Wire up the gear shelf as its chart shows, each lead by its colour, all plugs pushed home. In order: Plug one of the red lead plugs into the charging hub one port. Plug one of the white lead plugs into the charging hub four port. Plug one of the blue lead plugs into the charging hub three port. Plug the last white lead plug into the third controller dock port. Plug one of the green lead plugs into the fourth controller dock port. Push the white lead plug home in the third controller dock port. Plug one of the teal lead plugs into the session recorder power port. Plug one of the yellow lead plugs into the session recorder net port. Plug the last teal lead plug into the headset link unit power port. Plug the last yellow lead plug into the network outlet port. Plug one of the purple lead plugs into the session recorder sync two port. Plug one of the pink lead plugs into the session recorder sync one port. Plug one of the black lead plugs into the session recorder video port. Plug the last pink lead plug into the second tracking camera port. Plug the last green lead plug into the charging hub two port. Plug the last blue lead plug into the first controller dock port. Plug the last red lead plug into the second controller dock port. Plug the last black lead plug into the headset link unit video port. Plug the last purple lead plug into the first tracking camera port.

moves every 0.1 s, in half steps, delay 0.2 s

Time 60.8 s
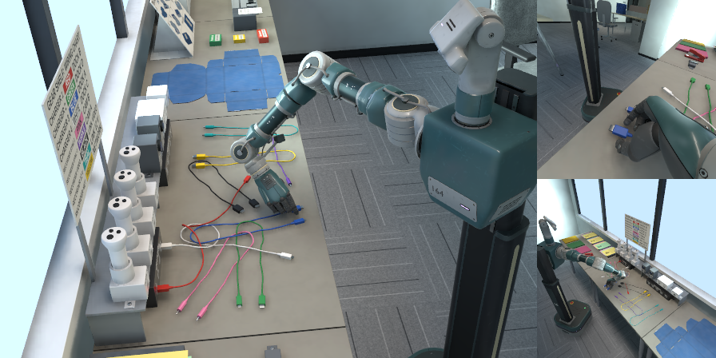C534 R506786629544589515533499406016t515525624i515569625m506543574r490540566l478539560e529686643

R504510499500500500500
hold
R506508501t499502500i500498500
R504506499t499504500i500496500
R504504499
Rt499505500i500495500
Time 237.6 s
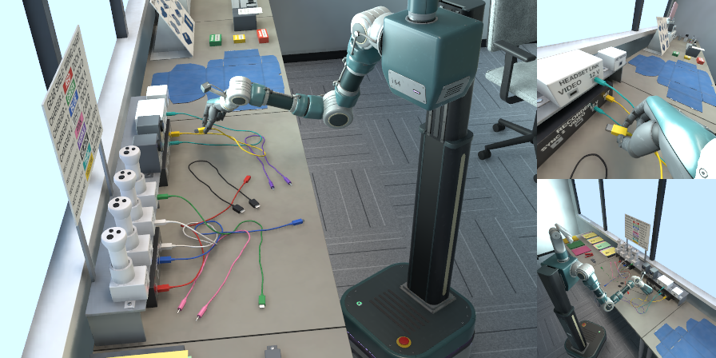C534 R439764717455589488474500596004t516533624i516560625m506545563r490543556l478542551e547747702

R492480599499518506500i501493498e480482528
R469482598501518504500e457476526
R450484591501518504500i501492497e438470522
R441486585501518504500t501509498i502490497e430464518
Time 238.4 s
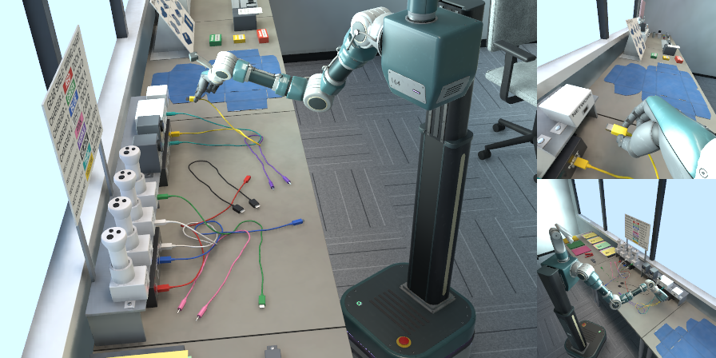C534 R426756756448585498498500600004t516533624i516559625m506545563r490543556l478542551e534737713

R472500502
R487498499t501511497i502489496
R497498499t500506499i500493498
hold
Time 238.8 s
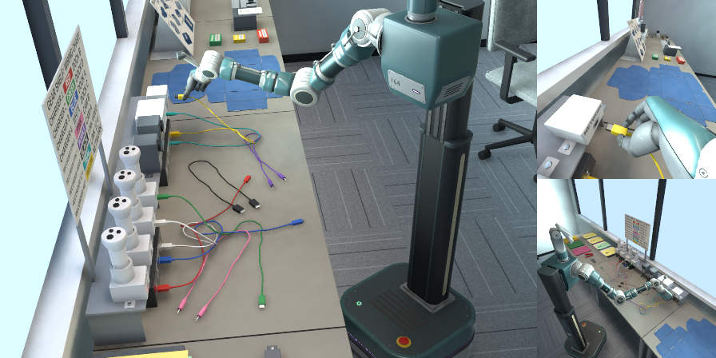C534 R418756759448585500501500600003t516534624i516559625m506545563r490543556l478542551e524731713

Rt500507498i501494498
hold
hold
R493496500501496497500
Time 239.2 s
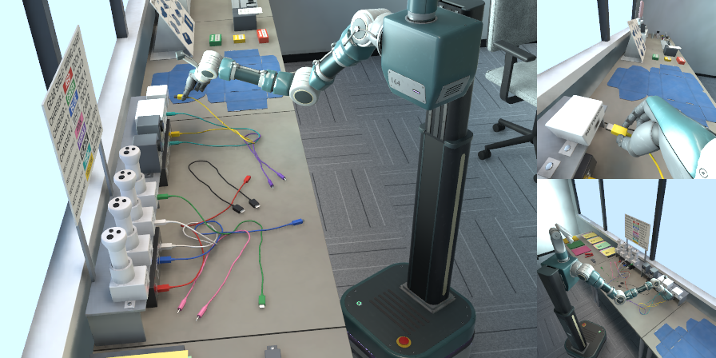C534 R417756759448585500501500600004t516533624i516560625m506545563r490543556l478542551e523730713

R479496502501492494500
R479494502499492496500
R488496501
R496496498499498498500
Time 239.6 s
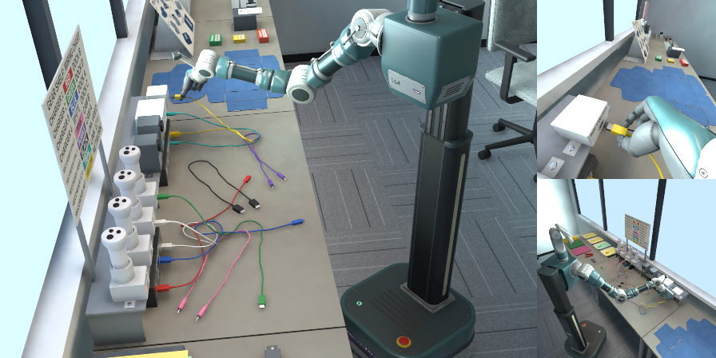C534 R414756759450587499497500600004t516533624i516560625m506545563r490543556l478542551e521728713

R499496498
hold
hold
hold
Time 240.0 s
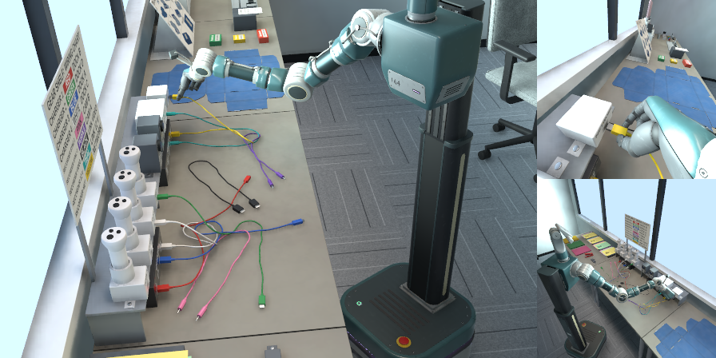C534 R413756759451587497496501600004t516533624i516560625m506545563r490543556l478542551e518726713

hold
hold
R506498501
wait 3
R502496499502498499500
R500496500
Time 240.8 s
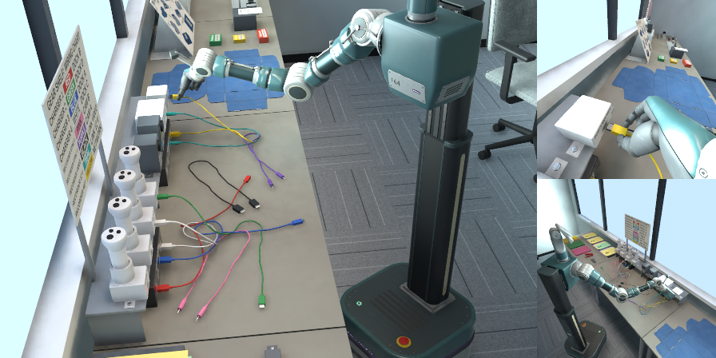C534 R413756759451587497496501600004t516533624i516560625m506545563r490543556l478542551e519727713

R494496499502498499500
R493498497
R496498498
hold
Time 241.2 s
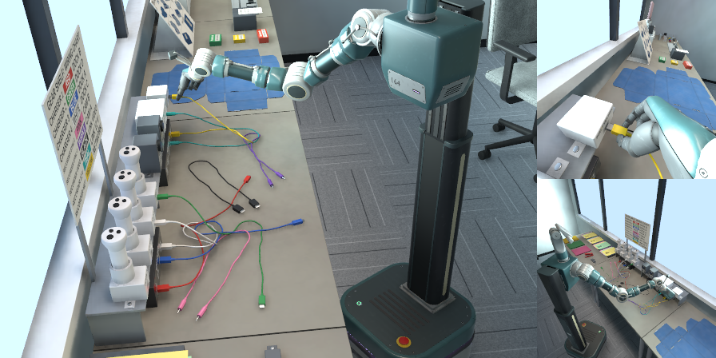C534 R412756759452588498494500600004t516533624i516560625m506545563r490543556l478542551e518726713

hold
R497498495498512497500t500508497i501491497
R491496494498522494500t501511496i502489496
R488494493499518496500t501513496i502487496
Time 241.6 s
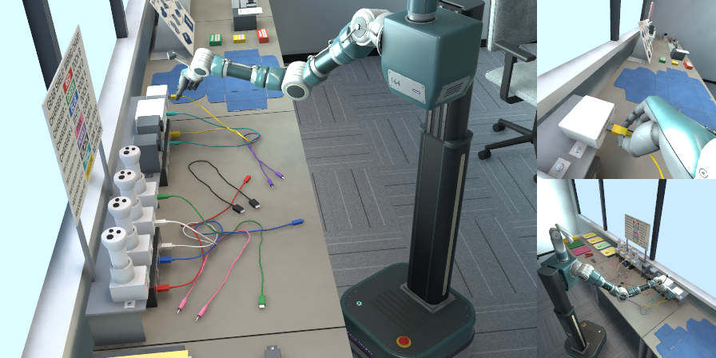C534 R411756759452588498495500600004t516533624i516560625m506545563r490543556l478542551e517725713

R489494495t503516495i502485495
R493496497t504518494i503483493
Rt506520493i504479491
Rt506522492i504477490
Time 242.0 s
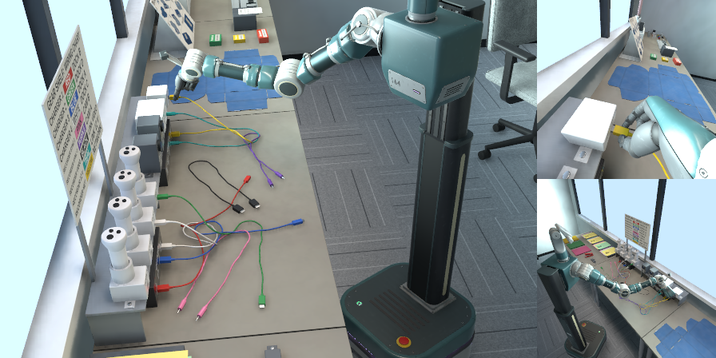C534 R409756758455589502506500600003t513534623i516560625m506545563r490543556l478542551e511721710

Rt506525490i504475489
Rt506526489i503473487
R493498497t507526488i502472486
R491498497500500500500t508527488
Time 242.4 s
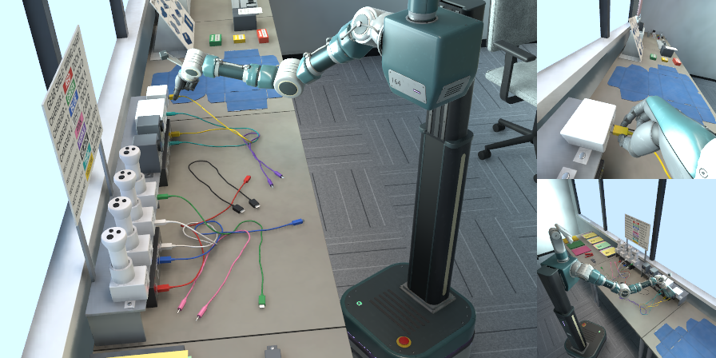C534 R409756758455589502506500600002t514535623i518559625m506545563r490543556l478542551e511721710

R491498497500502500500
R488498496499506498500
R488498496499506498500
R488498496499506498500
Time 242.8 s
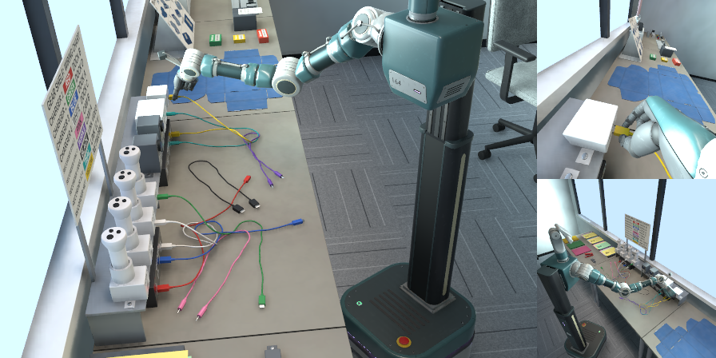C534 R408756758456590503507500600002t512535623i516559625m506545563r490543556l478542551e509720709

R491498497500506500500
R491500494t512527489i506473487
hold
R492500496
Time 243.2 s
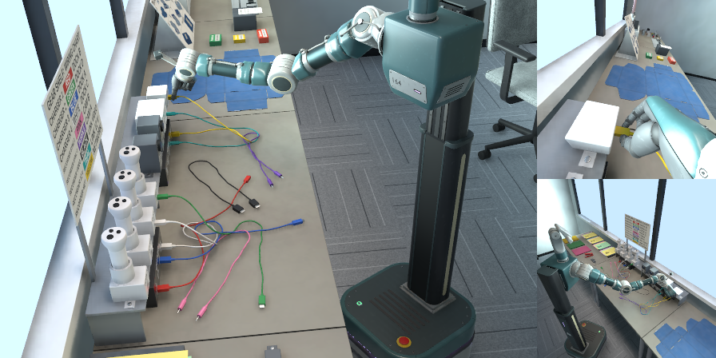C534 R407755758458590505512500599002t511535623i516559625m506545563r490543556l478542551e506716708

hold
Rt513527488
Rt511520492i504479491
R498498497t504507498i501493498
R504498499500500500500t500499500i500501500
R504498499t500499500
R507494500t500498500i500501500
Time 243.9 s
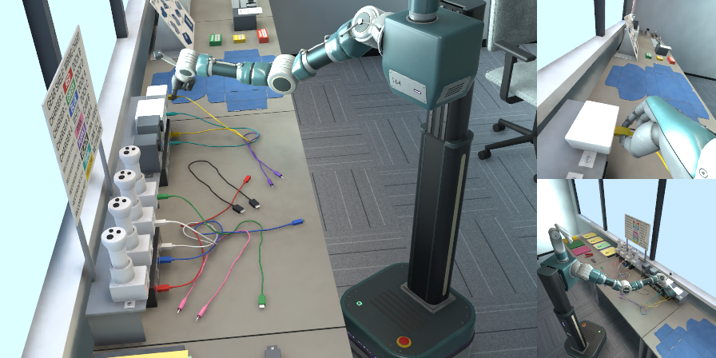C534 R407755758457590505512500599003t511535623i516561625m506545563r490543556l478542551e506717708

R521480498t500498500i500501500
R539466501501498502500t501493500i500504500m500500502r500499501l500499501
R569466502501490502500t502494501i499506500r500499502
R594474504500484500500t503495501i500504500m500499507r500498506l501498505
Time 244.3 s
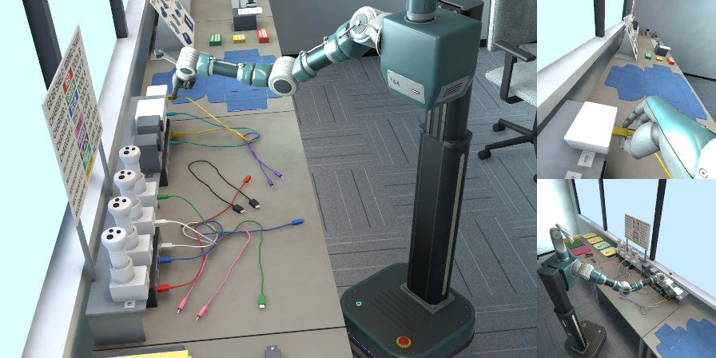C534 R409753758458590505512500599007t511532623i515563625m506545563r490543556l478542551e507718708

R599486508500480500500i500501500m500499504r500499504l501499504e593552539
R588496509500480500500t502499500m500499507r500497504e585540534
R567502506499484498500m500500505r500499505l501499503
R545500503499488498500t501500500m500500505
